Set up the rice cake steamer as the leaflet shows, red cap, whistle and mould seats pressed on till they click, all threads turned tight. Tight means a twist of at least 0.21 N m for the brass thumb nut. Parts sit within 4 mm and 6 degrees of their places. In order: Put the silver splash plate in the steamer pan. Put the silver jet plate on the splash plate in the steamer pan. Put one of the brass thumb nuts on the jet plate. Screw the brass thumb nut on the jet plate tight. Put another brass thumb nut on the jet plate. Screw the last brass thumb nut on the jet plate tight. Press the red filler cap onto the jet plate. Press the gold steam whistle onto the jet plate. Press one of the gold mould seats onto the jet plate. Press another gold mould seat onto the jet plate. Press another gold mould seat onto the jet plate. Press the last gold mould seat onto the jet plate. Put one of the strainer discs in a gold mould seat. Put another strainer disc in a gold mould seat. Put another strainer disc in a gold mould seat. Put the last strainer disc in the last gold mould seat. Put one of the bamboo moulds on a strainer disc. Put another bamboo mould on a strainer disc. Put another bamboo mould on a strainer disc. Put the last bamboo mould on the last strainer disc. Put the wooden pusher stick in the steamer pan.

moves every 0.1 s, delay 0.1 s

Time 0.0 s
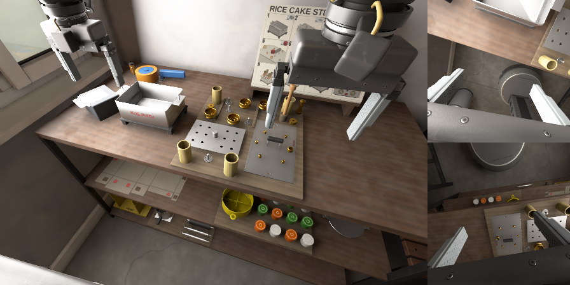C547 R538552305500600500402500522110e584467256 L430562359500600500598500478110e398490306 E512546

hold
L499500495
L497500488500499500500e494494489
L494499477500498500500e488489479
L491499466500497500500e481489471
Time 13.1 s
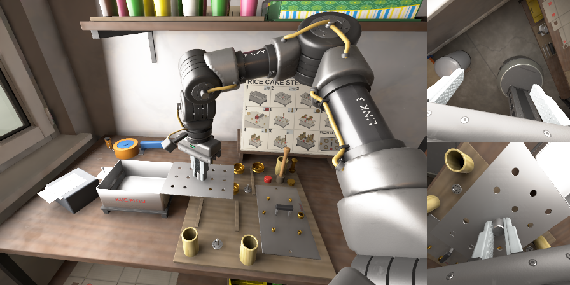C532 R488596358499600500420499560017e548512350 L376568234500600500576500565110e381491171 E466532

R443500517
R443500517
R444499517
R444500517
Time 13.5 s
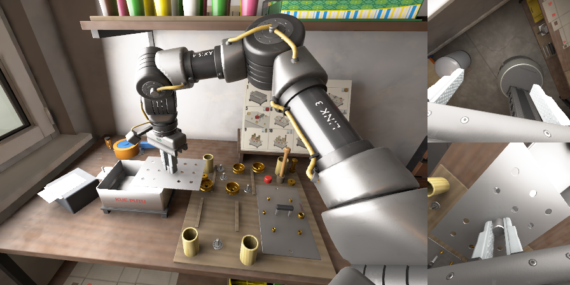C532 R463595365500600500420500560017e518515344 L376568234500600500576500565110e382491171 E466532

R445502517
R453508514
R464514511501499500500
R480519507
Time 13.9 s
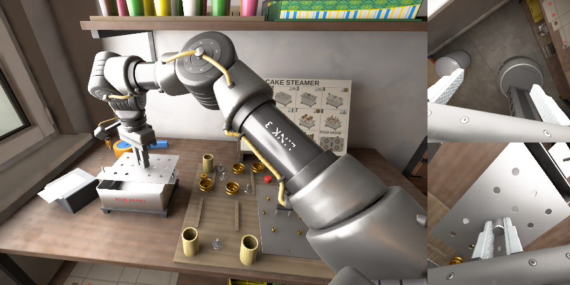C532 R444597371500600500420500560017e497521335 L376568234500600500576500565110e382491171 E466532

R491519504
R499513502
hold
hold
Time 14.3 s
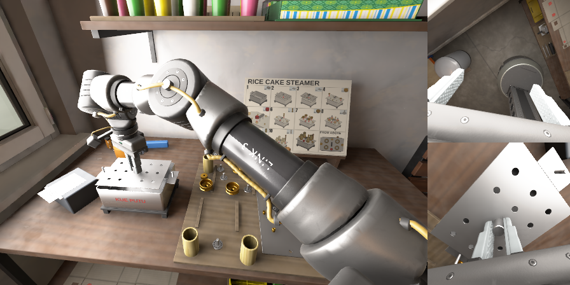C532 R438604372500600500419500559017e489529332 L376568234500600500576500565110e382491171 E466532

hold
R500499500
R500500501
R500503502
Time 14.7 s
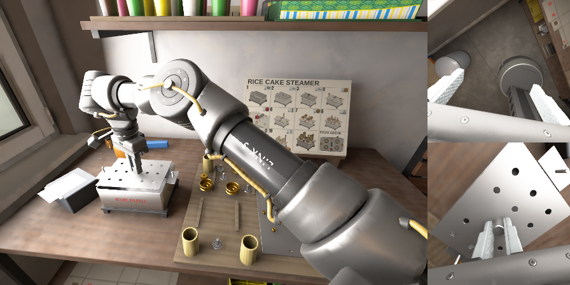C532 R439604373500600500419500559017e490529332 L376568234500600500576500565110e382491171 E466532

R501505501499501500500
R501507501
R501507501
R500508500
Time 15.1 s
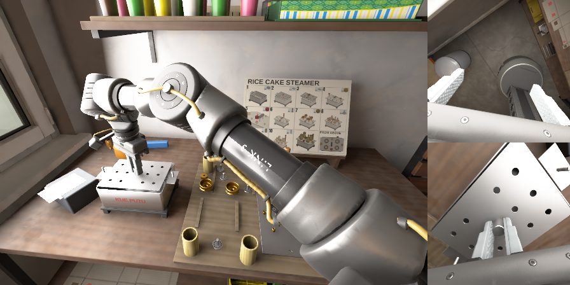C532 R439606373500600499420500560017e489531333 L376568234500600500576500565110e382491171 E466532

R500506499
hold
hold
hold
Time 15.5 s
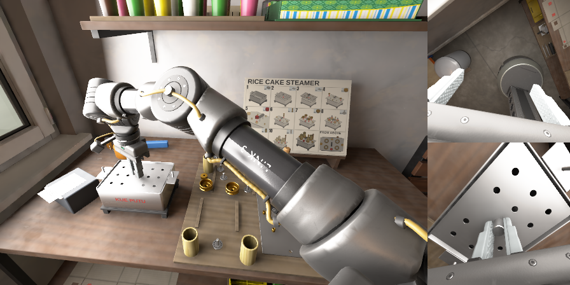C532 R438608373500600499420500560017e489532333 L376568234500600500576500565110e382491171 E466532

hold
hold
R501499500
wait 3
R500505500
R500511500
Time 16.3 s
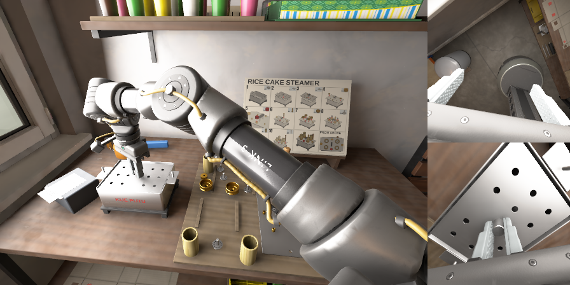C532 R439609373500600499420500560017e489532334 L376568234500600500576500565110e382491171 E466532

R500516500
R500515500
R501513500
R501509500
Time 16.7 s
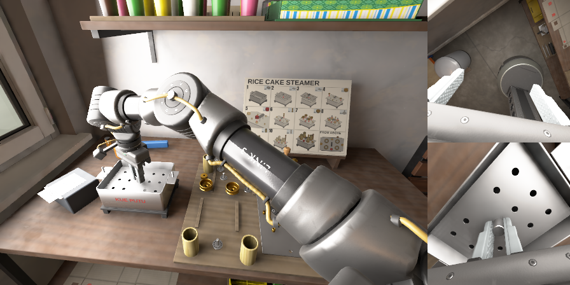C532 R439615373500600499420500560017e490535335 L376568234500600500576500565110e382491171 E466532

R500504500
hold
hold
hold
R501500499500500501512
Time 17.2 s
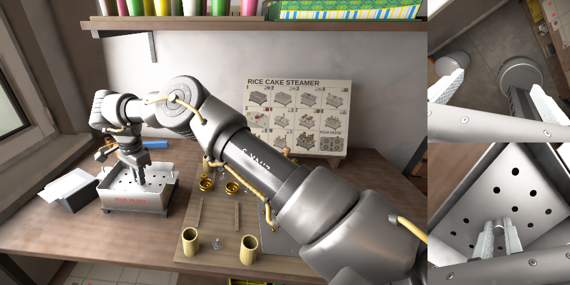C532 R439616373500600499420500560017e490536336 L376568234500600500576500565110e382491171 E466532

hold
R501499500500500500500
hold
R499496500
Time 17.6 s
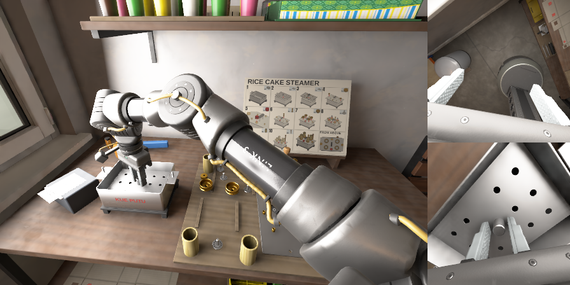C532 R439616373499600500420500560029e490536336 L376568234500600500576500565110e381491171 E466532

R500489500
R501477499
R503463498
R511461490
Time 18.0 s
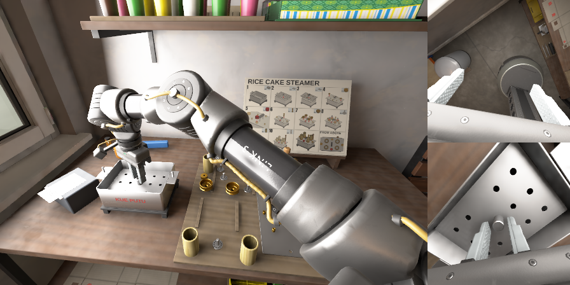C532 R439610373500600500420500560029e491530334 L376568234500600500576500565110e382491171 E466532

R523470478
R533481469
R537486467e553470518
R532490471e543477511
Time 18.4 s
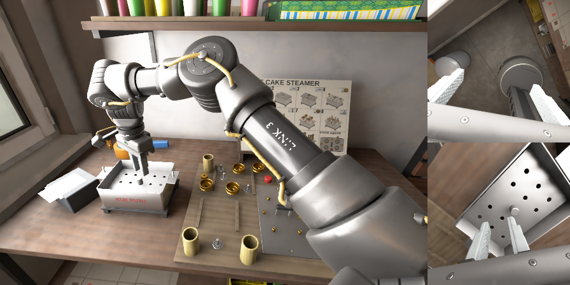C532 R448599364499600500420499560029e509517341 L376568234500600500576500565110e382491171 E466532

R523494478
R512497486
R505500495
hold
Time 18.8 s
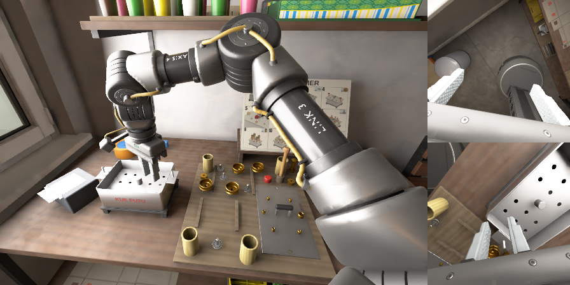C532 R456596356499600500420499560029e517513343 L376568234500600500576500565110e382491171 E466532

hold
R500500499
hold
hold
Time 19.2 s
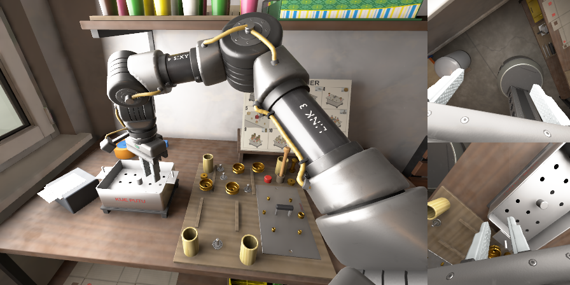C532 R457596356499600500420500560029e517513343 L376568234500600500576500565110e382491171 E466532

hold
hold
hold
R508502499500502500500
R518504499500505500511
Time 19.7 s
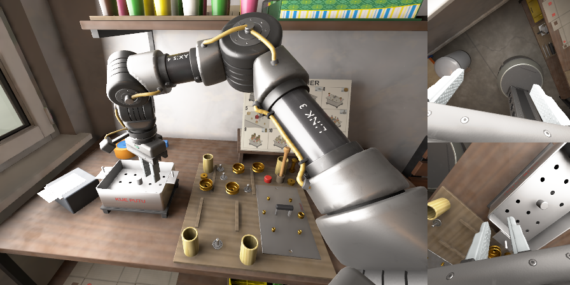C532 R458596356500600500420500560029e518513343 L376568234500600500576500565110e382491171 E466532

R534506499500510500500
R546508499500514500500
R554509498500516500500
R556510498500517500500
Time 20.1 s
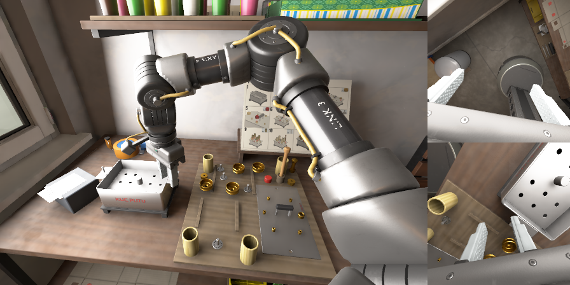C532 R475600355500600500432500574040e535515350 L376568234500600500576500565110e382491171 E466532

R556510498500517500500e553501507
R555510497500517500500e552497502
R555510497499517500500e552501500
R556510497499517500500
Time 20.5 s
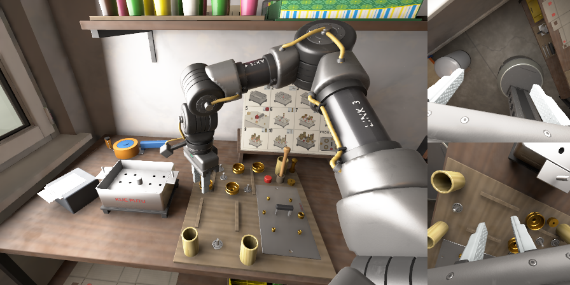C532 R497604354499600500452499588040e557515352 L376568234500600500576500565110e382491171 E466532

R557511498499517499500
R556511498500517499500
R557511498500517499500
R556510497500517500500
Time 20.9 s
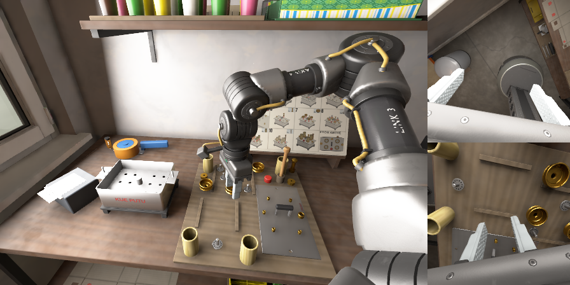C532 R517608353499600500472500596040e573520351 L376568234500600500576500565110e382491171 E466532

R556510498500517500500e554520485
R556510498500517499500e552521482
R554510498500516499500
R551510498500515499500e546527478
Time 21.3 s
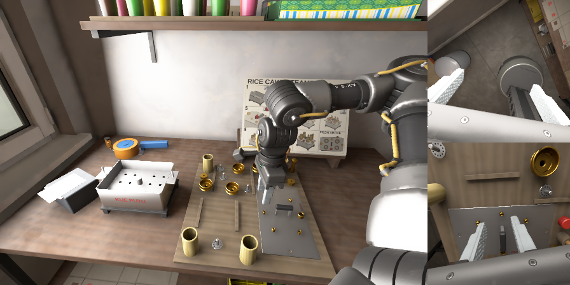C532 R543613353499600500498500600040e602532343 L376568234500600500576500565110e382491171 E466532

R539509498500512499500e534519481
R525508499500508499500e520509487
R512504500e508502494
R504501500
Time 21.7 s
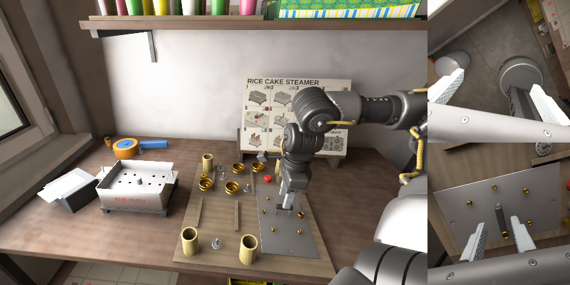C532 R555616352499600500511500599040e612537337 L376568234500600500576500565110e382491171 E466532

hold
R500500500500500500500
hold
R500503501
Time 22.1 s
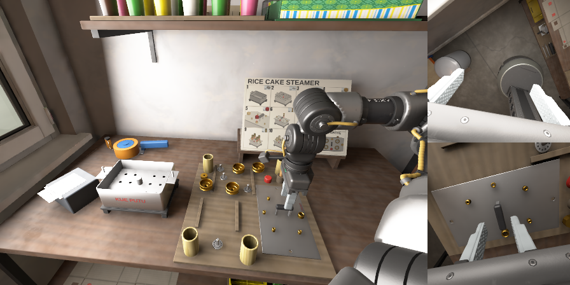C532 R555616352500600500511500599040e612537337 L376568234500600500576500565110e382491171 E466532

R501509502
R501516502
R501521501
R501522500
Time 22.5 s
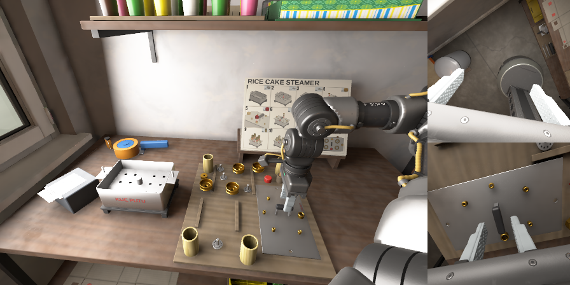C532 R555621353500600500511500599040e612540338 L376568234500600500576500565110e382491171 E466532

R500520500
R500513500
hold
R500501500
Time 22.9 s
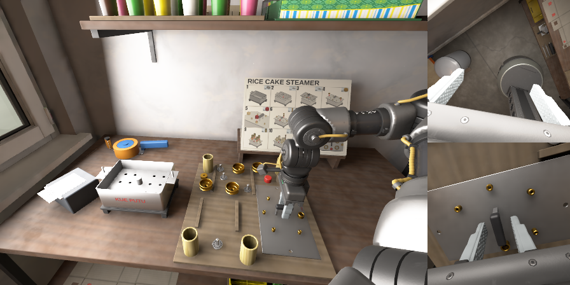C532 R556627353500600500511500599040e612542339 L376568234500600500576500565110e382491171 E466532

hold
R500500500500500500460
hold
hold
hold
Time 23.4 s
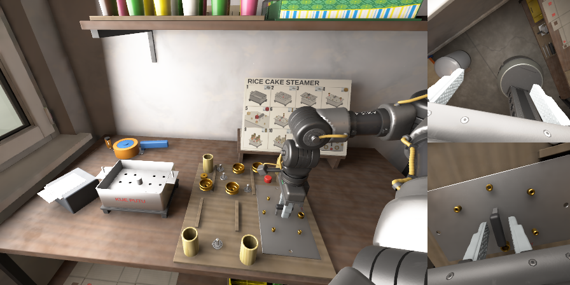C532 R556627353500600500511500599019e612542339 L376568234500600500576500565110e382491171 E466532

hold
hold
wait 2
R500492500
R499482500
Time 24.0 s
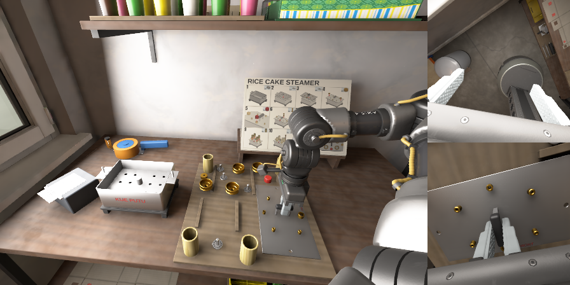C532 R556627353500600500511500599014e612542339 L376568234500600500576500565110e382491171 E466532

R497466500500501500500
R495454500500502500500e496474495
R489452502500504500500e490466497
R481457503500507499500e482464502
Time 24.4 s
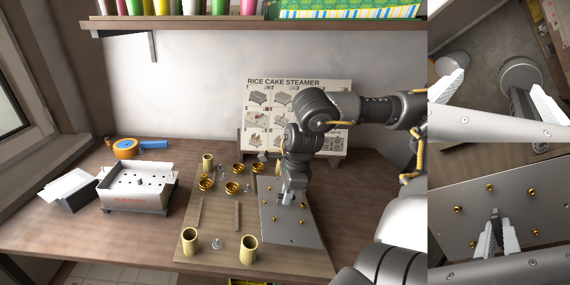C532 R553611353499600500514500599014e611533337 L376568234500600500576500565110e381491171 E466532

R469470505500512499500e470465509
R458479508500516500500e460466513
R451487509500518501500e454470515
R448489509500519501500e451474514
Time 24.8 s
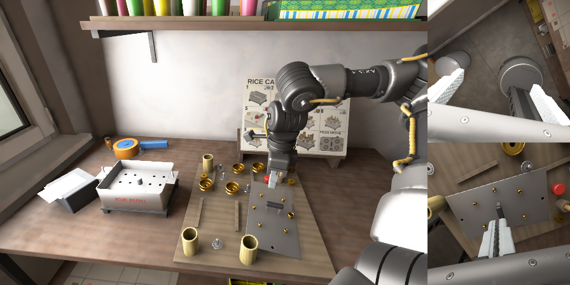C532 R538601356500600500534500594000e596519342 L376568234500600500576500565110e382491171 E466532

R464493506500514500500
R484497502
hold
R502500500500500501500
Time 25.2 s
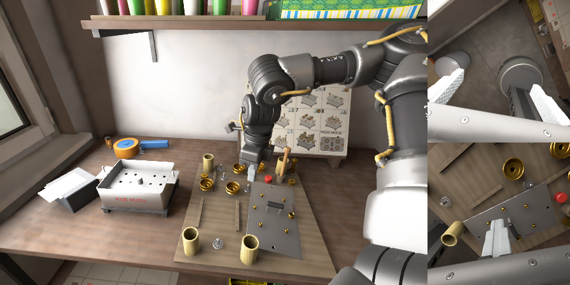C532 R528599357501600500545500589000e586515344 L376568234500600500576500565110e382491171 E466532

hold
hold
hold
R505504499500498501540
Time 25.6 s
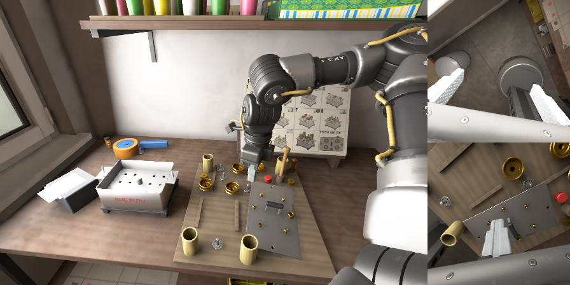C532 R529599357500600500546500589000e587515344 L376568234500600500576500565110e382491171 E466532

R512509499501496503500
R522518498502492506500
R530525496503489508500
R534529494503488508500
